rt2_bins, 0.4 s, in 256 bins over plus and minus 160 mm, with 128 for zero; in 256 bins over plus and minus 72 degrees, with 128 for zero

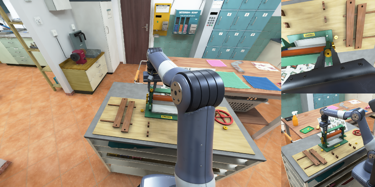R 562 168 230, 0 0 -100, -17 99 0, 22. Base. Camera 25 165 662, 75 10 -66, 14 -99 0

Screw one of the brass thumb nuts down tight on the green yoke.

0 128 129 128 128 128 43 217 128 128 128
